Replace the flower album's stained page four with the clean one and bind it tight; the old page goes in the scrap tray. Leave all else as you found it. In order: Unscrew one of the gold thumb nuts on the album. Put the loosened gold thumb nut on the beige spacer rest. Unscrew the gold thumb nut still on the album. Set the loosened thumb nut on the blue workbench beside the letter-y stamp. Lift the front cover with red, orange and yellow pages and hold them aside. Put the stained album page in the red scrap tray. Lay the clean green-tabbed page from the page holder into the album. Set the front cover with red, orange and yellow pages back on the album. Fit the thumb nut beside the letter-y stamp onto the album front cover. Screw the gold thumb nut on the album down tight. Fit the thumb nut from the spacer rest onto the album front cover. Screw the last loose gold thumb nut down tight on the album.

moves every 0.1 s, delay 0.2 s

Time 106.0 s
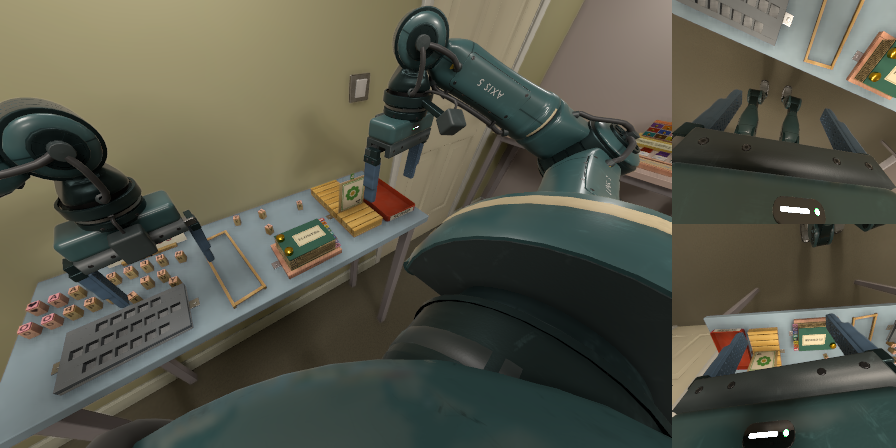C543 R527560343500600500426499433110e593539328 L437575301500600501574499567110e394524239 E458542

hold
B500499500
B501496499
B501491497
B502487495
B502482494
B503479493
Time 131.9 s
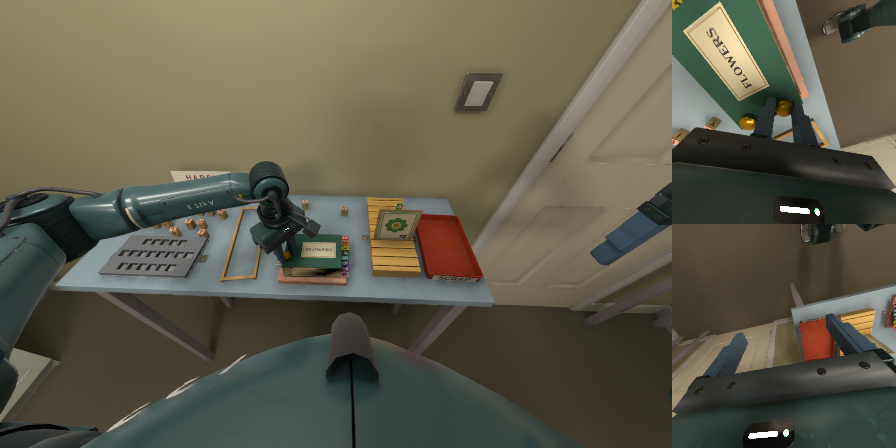C546 R596561292499600500400499506110e632539234 L468615333500600500442500419023e399558303 E503546

L500500500500465500500
L500498500500486500500
L500498500500497500500
hold
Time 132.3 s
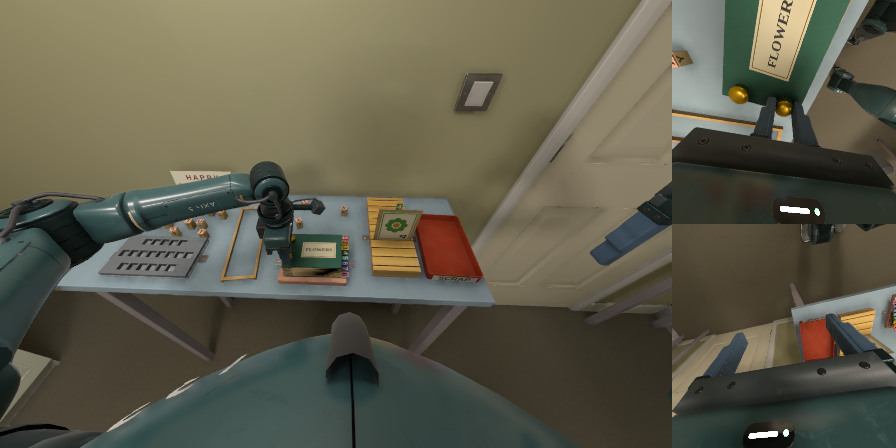C546 R596561292499600500400499506110e632539234 L468615333500600500509500400023e400560303 E503546

hold
L500494500500500500490
L499489500500501500500
L497490501500505500500
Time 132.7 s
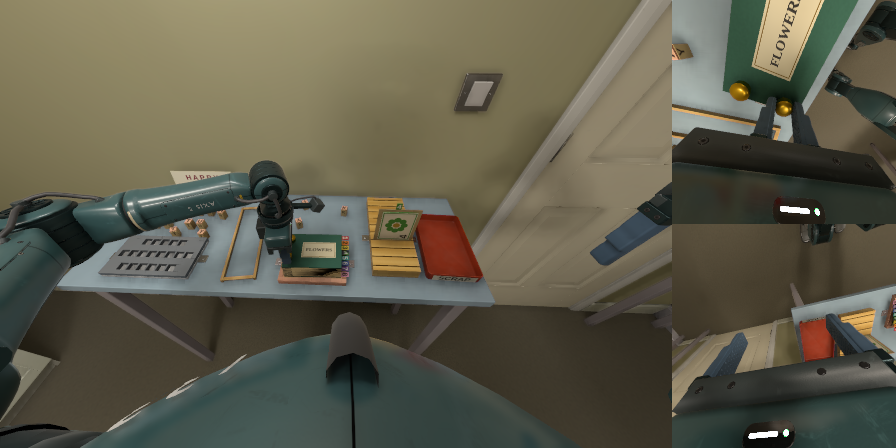C546 R596561292499600500400499506110e632539234 L468615333500600500511500401023e400560302 E503546

L492495501500511500500
L484499503500522500500
L476500504500533500500
L468500504499544500500
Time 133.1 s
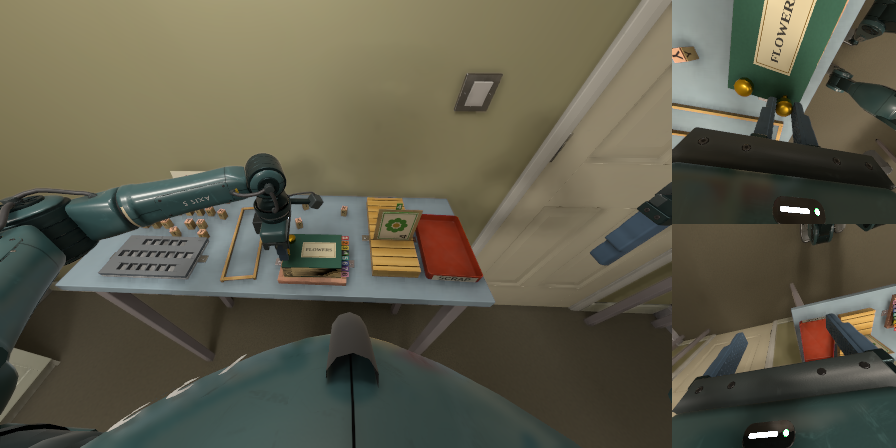C546 R596561292499600500400499506110e632539234 L467611334500600500504500400023e398558302 E503546

L463500505499552500500
L461500506499556499500
L461500506500556499500e477487481
L463500505500554500500e480489482
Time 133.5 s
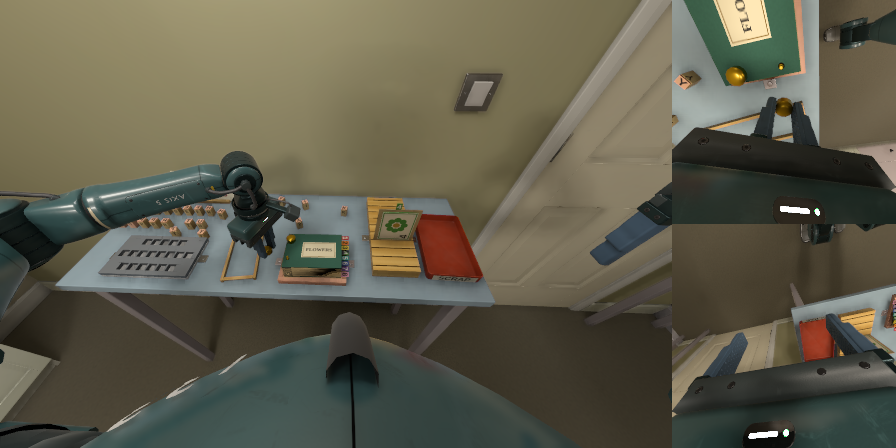C546 R596561292499600500400499506110e632539234 L454611335500600500448500415023e390556297 E503546

L467502505500551500500
L475508503499549500500
L482515502500547500500
L491523501500548500500
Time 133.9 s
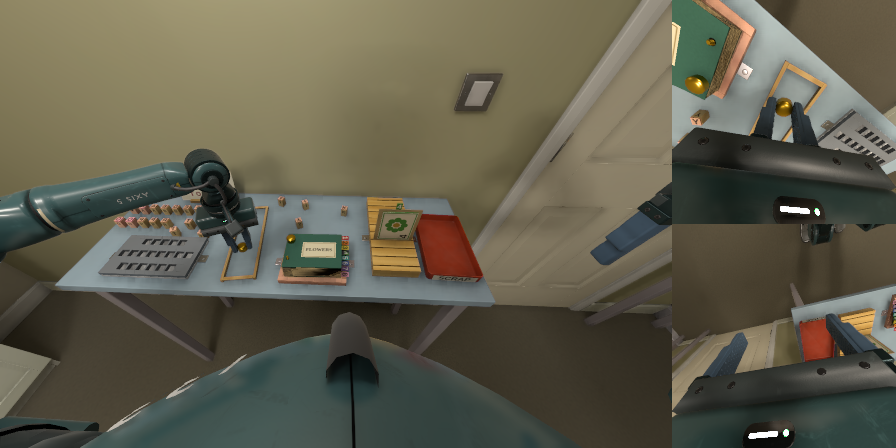C546 R596561292499600500400499506110e632539234 L439611338500600500403500475023e382552289 E503546

L497528500500549500500
L500528500499545500500
L500525500500538500500
L500520500500526499500
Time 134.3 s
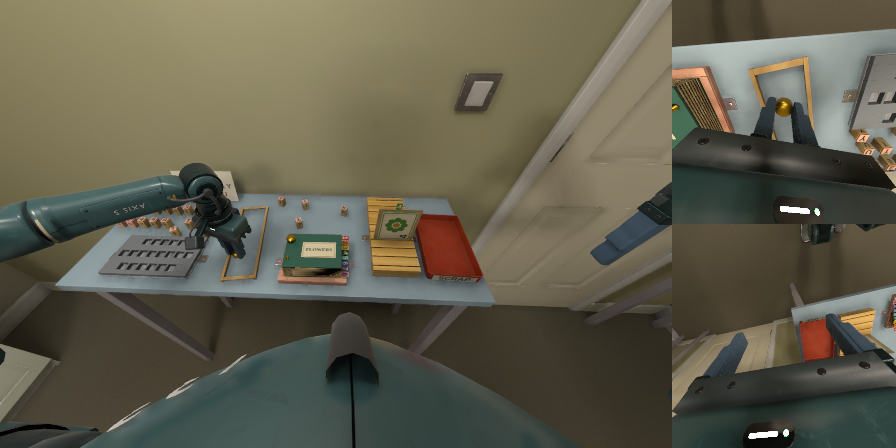C546 R596561292499600500400499506110e632539234 L434620339500600500409500542023e381554287 E503546

L500516500500515499500
L500511500500506500500
L500506500500502500515
L500502500
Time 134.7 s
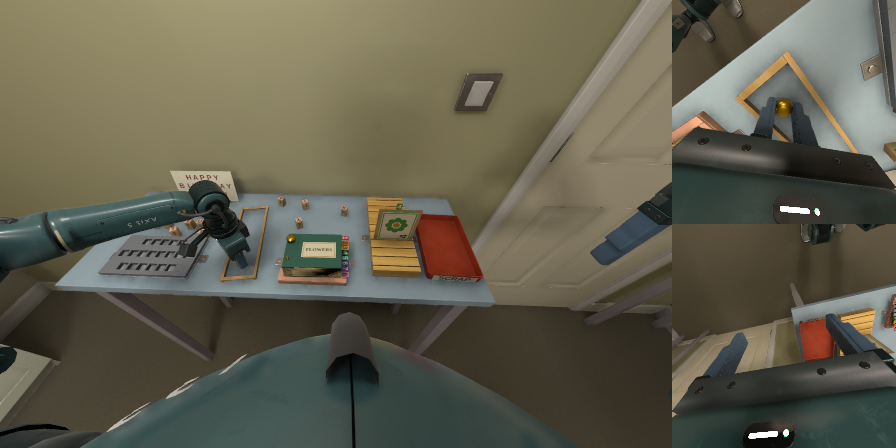C546 R596561292499600500400499506110e632539234 L434629339500600500433500574023e382557288 E503546

hold
hold
hold
hold
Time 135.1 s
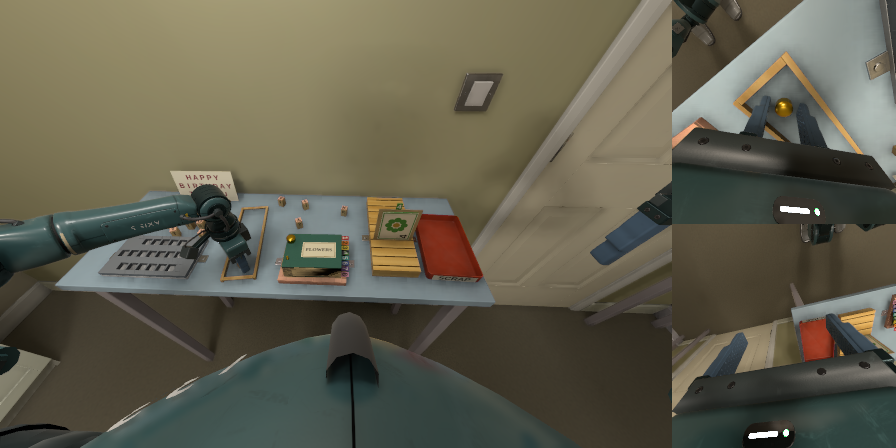C546 R596561292499600500400499506110e632539234 L434631339500600500435500576038e382558288 E503546

L500488500500501500500
L500476500500503500500e497488500
L500469501500513500500e496484500
L501470500500525500500
L502469501499538500500
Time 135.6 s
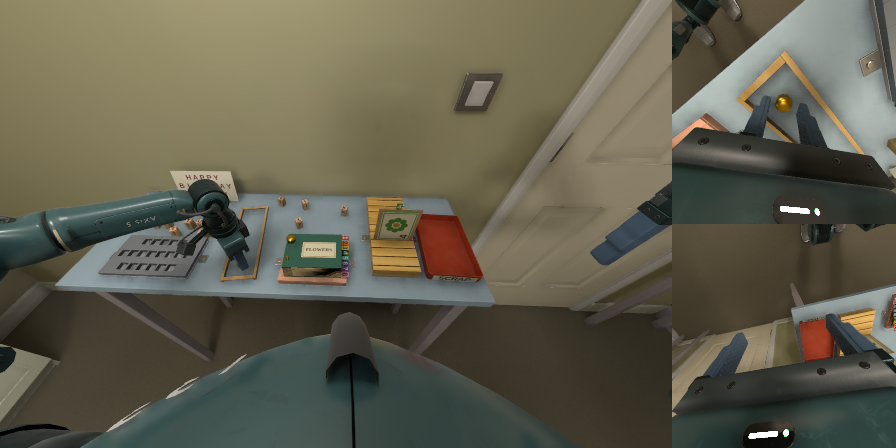C546 R596561292499600500400499506110e632539234 L434626339500600500436500577038e381555288 E503546

L504470501499547500500
L510478503499549499500
L517489504499549499500
L522497507500551500500
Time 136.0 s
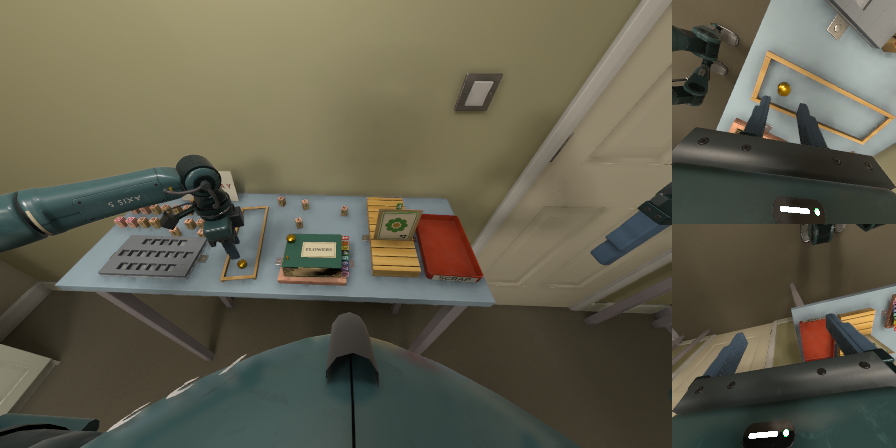C546 R596561292499600500400499506110e632539234 L435613339500600500480500598038e381550288 E503546

L526500508500555500500
L528501508499557500500e519499519
L529501507499557499500e520497519
L528501508500557499500
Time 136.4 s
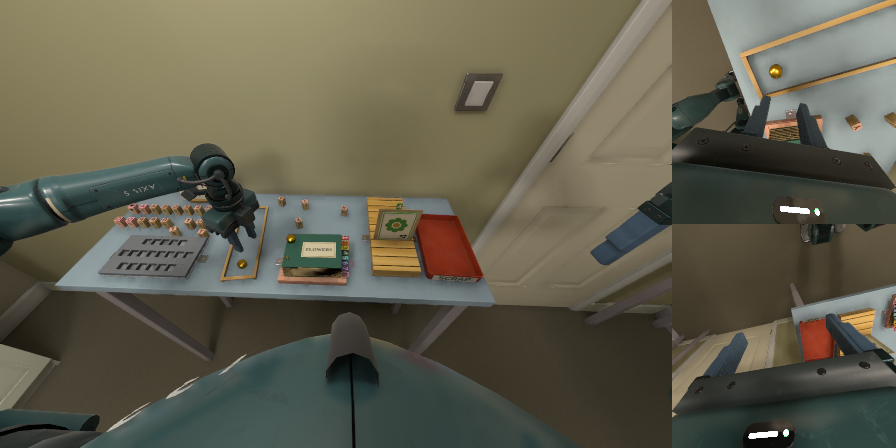C546 R596561292499600500400499506110e632539234 L444610341500600500552500586038e386550294 E503546

L528501508500558499500
L528501508500558500500
L528501508500557500500
L526501507500552500500
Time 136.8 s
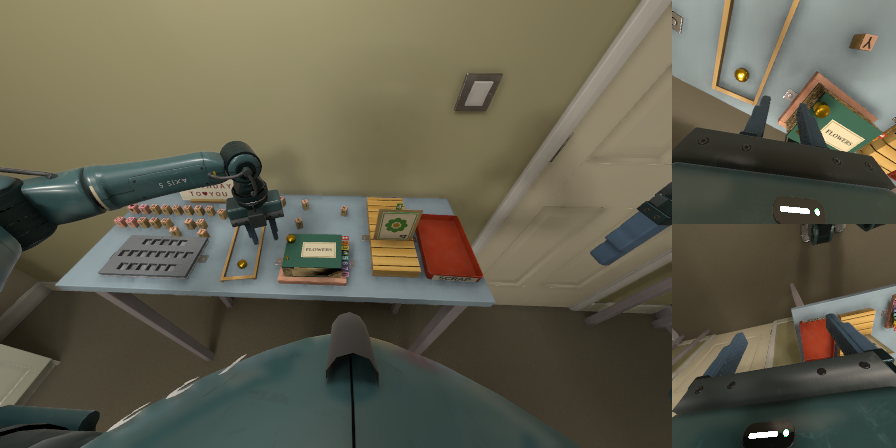C546 R596561292499600500400499506110e632539234 L456611344500600500598500520038e394549301 E503546

L522501506499545499500
L516500504499533499500
L510500503500521500500
L504500501501510500500
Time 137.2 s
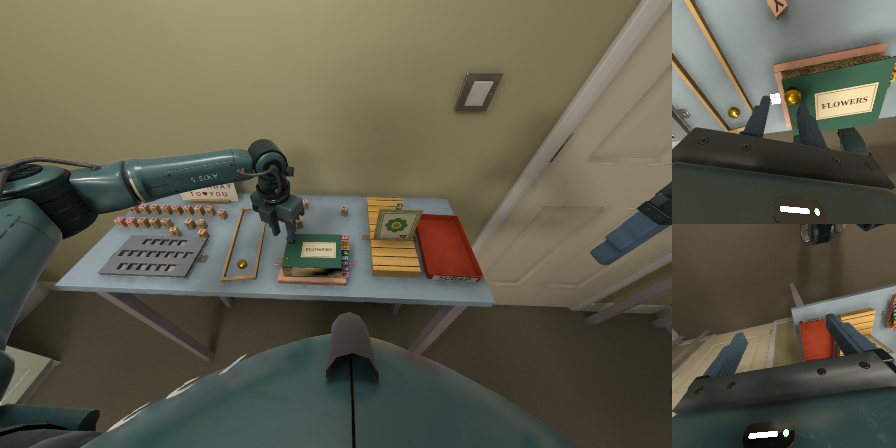C546 R596561292499600500400499506110e632539234 L466611347500600500586500449038e403550307 E503546

hold
hold
L500500500
hold
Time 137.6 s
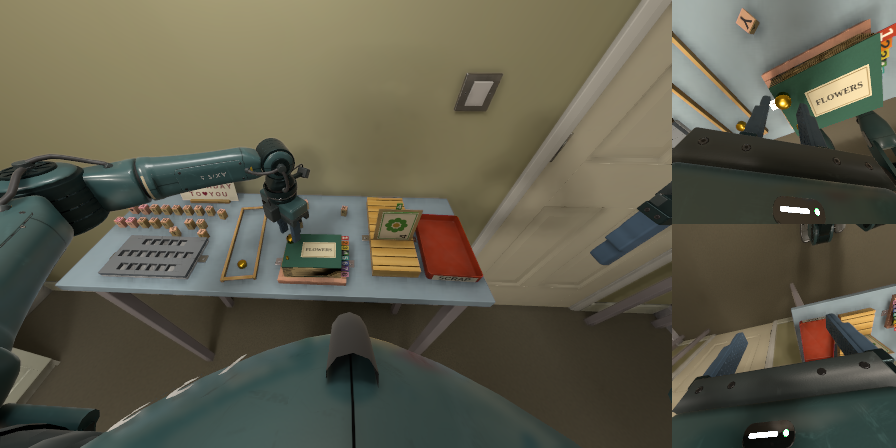C546 R596561292499600500400499506110e632539234 L469611348500600500574500433038e405549308 E503546

hold
L500502500500501500500
L500504500500502500500
L499508501500504500500
L499510501500505500500
L499510500500504500500
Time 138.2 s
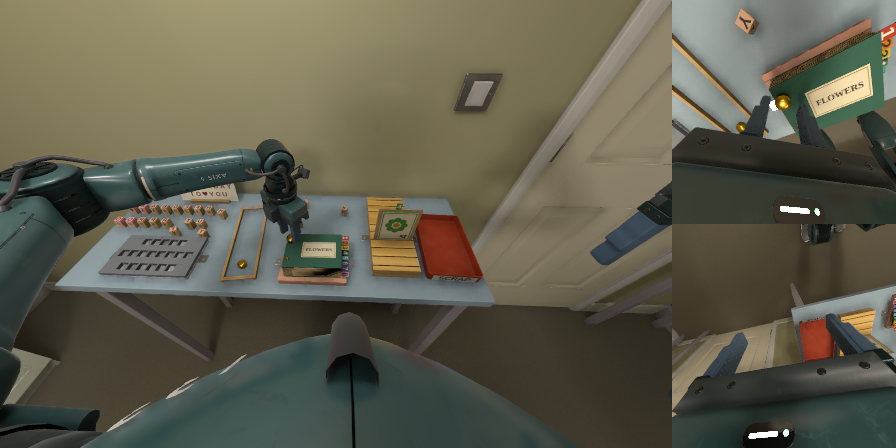C546 R596561292499600500400499506110e632539234 L469612348500600500573500432038e405550308 E503546

L500507500500503500479
L500504500
L500502500500497500500
L500501500500477500500
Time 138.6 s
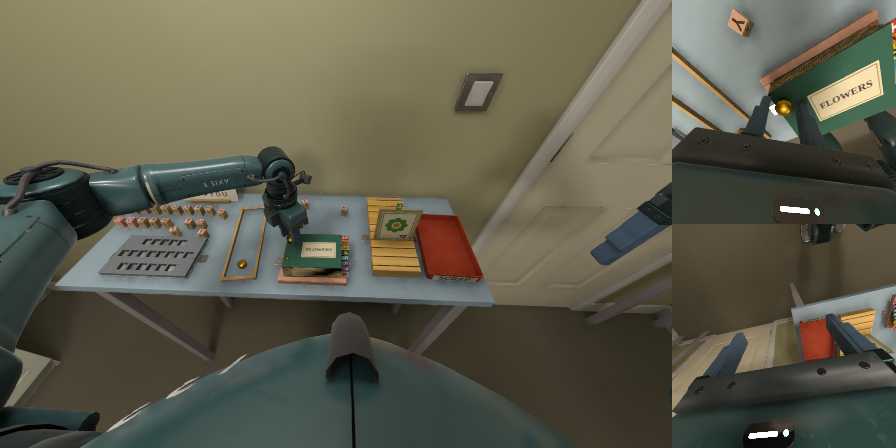C546 R596561292499600500400499506110e632539234 L469616348500600500569500428033e406551308 E503546

L500501500500455500500
L500501500500444501500
L500501500500442501500
L500501500501441501500e500500500
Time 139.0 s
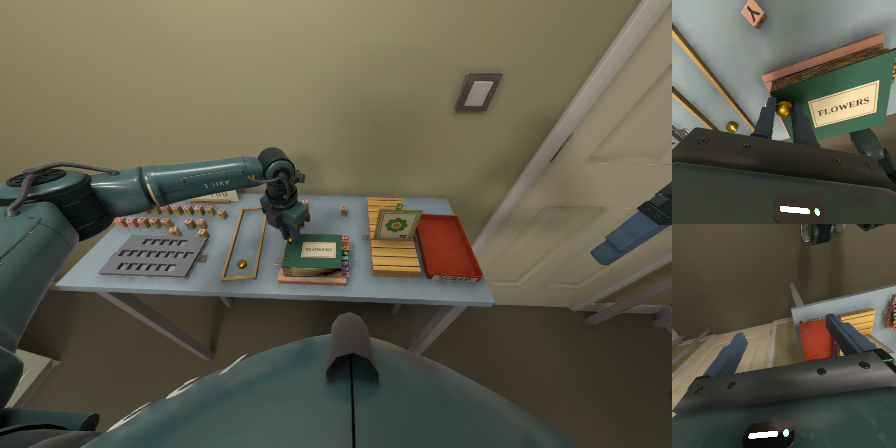C546 R596561292499600500400499506110e632539234 L469616348500600500588500452023e406552308 E503546

L500501500501441501500
L500501500501442501500
L500501500500442501500
L500501500500442501500
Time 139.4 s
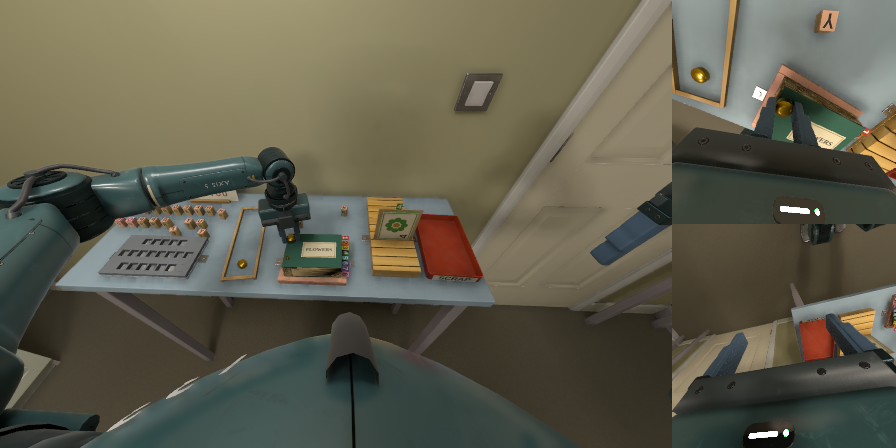C546 R596561292499600500400499506110e632539234 L469616348500600500595500533023e406553308 E503546

L500501500500442501507
L500501500500442501500
L500501500500442501500
L500501500500442501500
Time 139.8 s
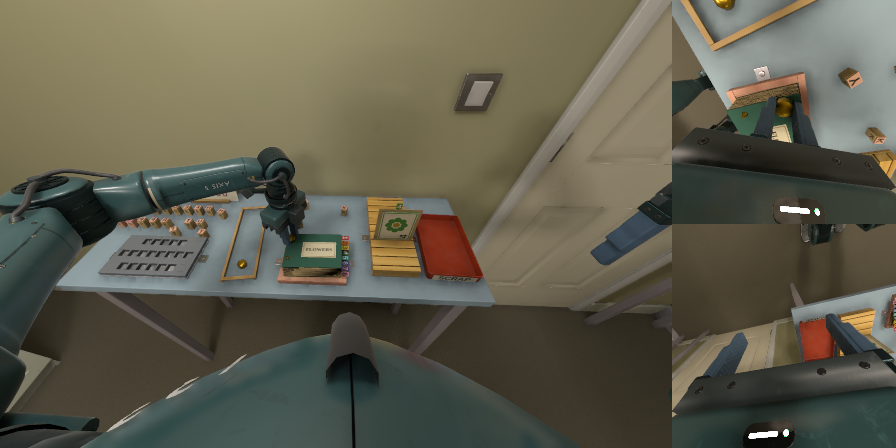C546 R596561292499600500400499506110e632539234 L469616348501600500540500592023e405555307 E503546

L500501500500443501500
L500501500501442501500
L500501500501442501500
L500501500501442501500
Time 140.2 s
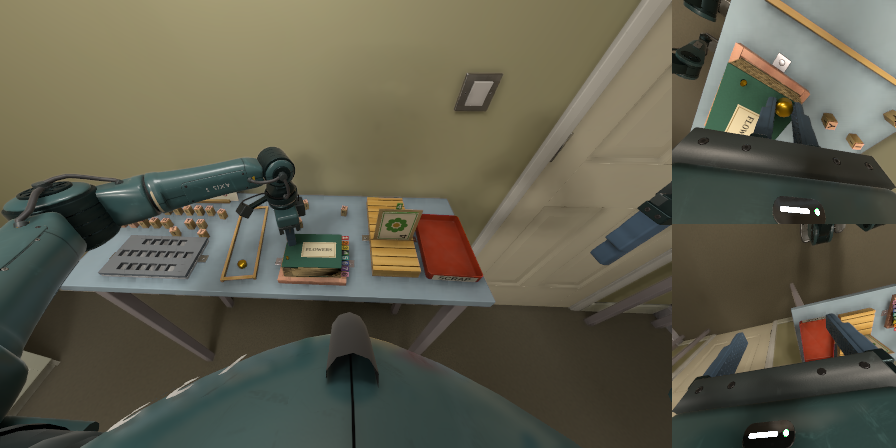C546 R596561292499600500400499506110e632539234 L469616348500600500460500591023e406557307 E503546

L500501500501442501500
L500501500501442501500
L500501500500442501500e502503500
L500501500500442501500
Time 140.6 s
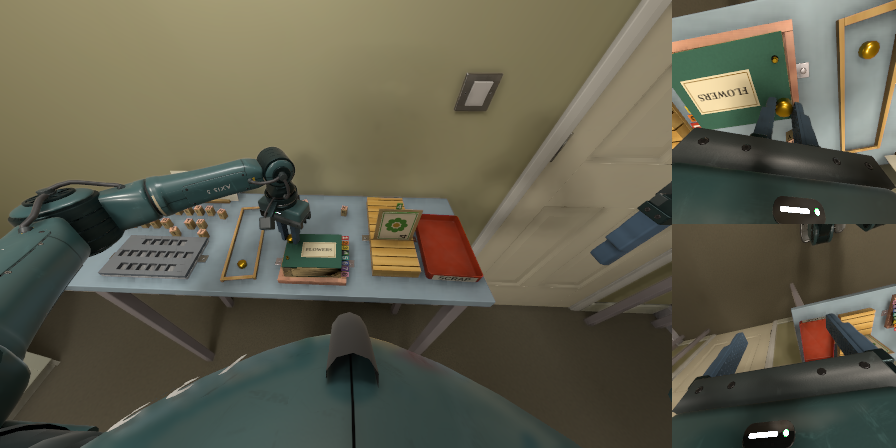C546 R596561292499600500400499506110e632539234 L469616348501600500405501532023e406559306 E503546

L500501500500442501500
L500501500500442501500
L500501500500442501500
L500501500500442502500
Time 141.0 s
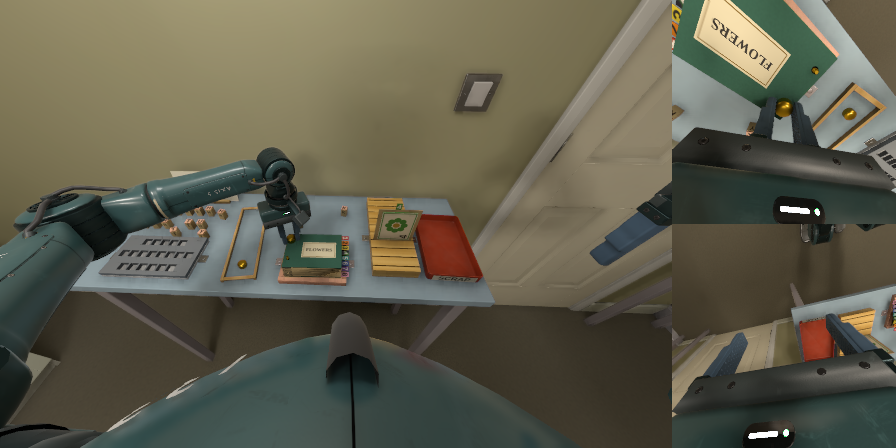C546 R596561292499600500400499506110e632539234 L469616348501600500412501452023e406561306 E503546

L500501500500442501500
L500501500500442501500
L500501500500446501500
L500501500500465501500
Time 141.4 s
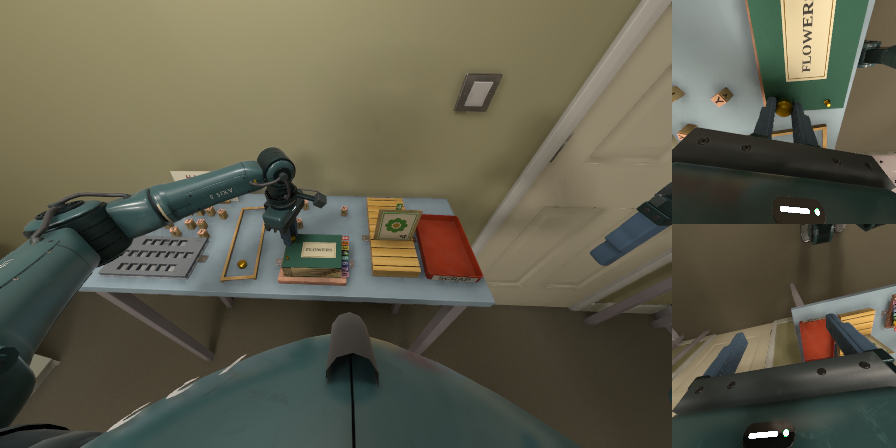C546 R596561292499600500400499506110e632539234 L469616348500600500477500403023e406564305 E503546

hold
L500501500500498500500
hold
L500501500500500500510
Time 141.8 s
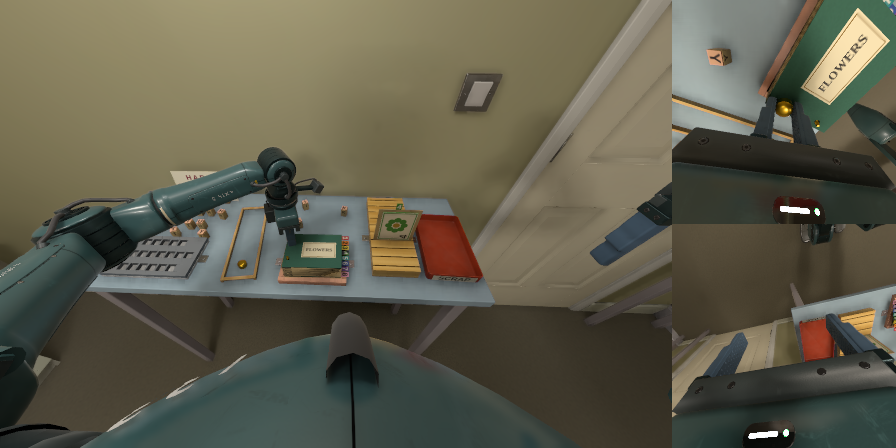C546 R596561292499600500400499506110e632539234 L469616348500600500528500404023e407566305 E503546

L500500500500500500508
L500499500500504500500
L501498500500524500500
L500499500500545500500
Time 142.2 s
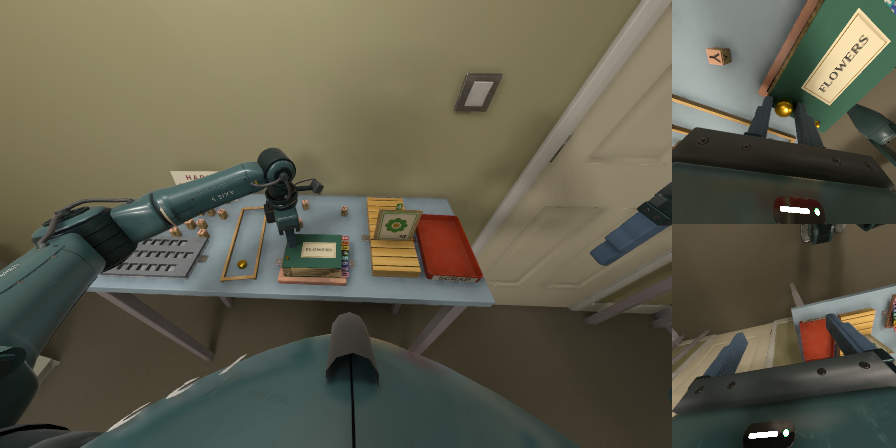C546 R596561292499600500400499506110e632539234 L469616348500600500528500404031e407566305 E503546

L500500500499556500500
L500500500499558499500
L500500500499558499500
L500500501500558499500
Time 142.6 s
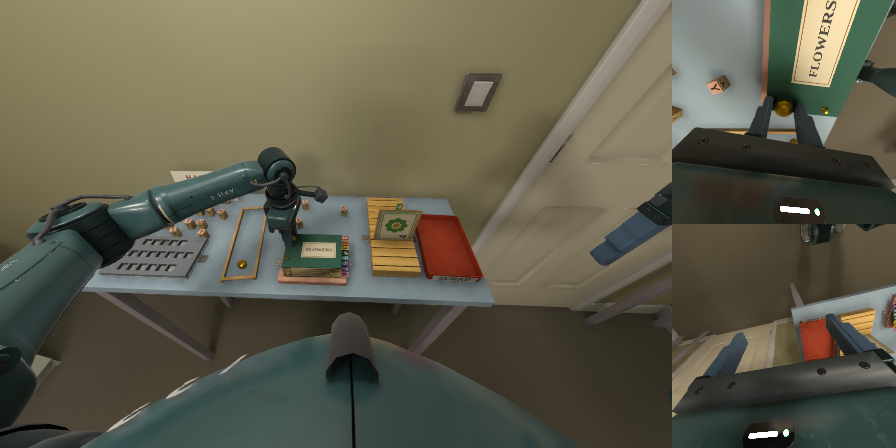C546 R596561292499600500400499506110e632539234 L469616348500600500476500403031e407564305 E503546

L500500500500558500500
L500500500500558500500
L500500500499559500500
L500500500499559499500
